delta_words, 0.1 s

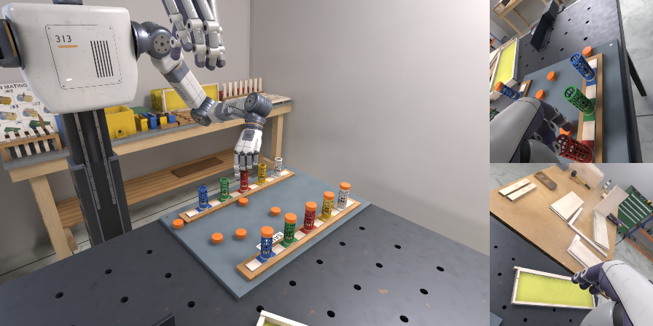R -77 41 466, 0 100 0, 65 0 -76, 96, tips 15 -12 123, 21 106 124, 4 106 125, -13 107 122, -28 104 102. L -2 431 850, 0 100 0, 33 0 94, 48, tips 15 -3 124, 15 -90 126, 6 -43 74, -10 -40 66, -21 -40 60. Base. Camera 1378, 0 43 90, 100 -1 0

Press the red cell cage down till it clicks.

R right 0t500500500 L down 12 tipaway 0 close 1t500500500i500499500m500500501r500500500l500500500 B500500500
